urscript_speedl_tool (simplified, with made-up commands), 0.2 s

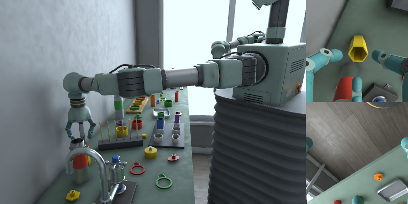R 387 334 1304, 0 100 0, -97 0 -25, 142, tips 0 -82 147, 71 41 147, -71 41 147. L -305 419 801, -2 100 0, 60 1 80, 54, tips 0 35 147, 30 -17 146, -31 -18 147. Base. Camera 546, -1 31 95, 100 2 0

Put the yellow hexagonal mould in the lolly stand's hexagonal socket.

right: speedl(in_tool([0.000, 0.000, 0.000, 0.00, 0.00, 0.00]), a=5)
right: rq_move(0)
right: set_thumb([0.000, 0.000, 0.000])
right: set_index([0.000, 0.000, 0.000])
right: set_middle([0.000, 0.000, 0.000])
left: speedl(in_tool([-0.001, 0.004, 0.045, 0.00, 0.00, 0.00]), a=5)
left: rq_move(163)
left: set_thumb([0.000, -0.008, 0.001])
left: set_index([-0.010, 0.006, 0.000])
left: set_middle([0.011, 0.010, 0.000])
set_base([0.000, 0.000, 0.00])
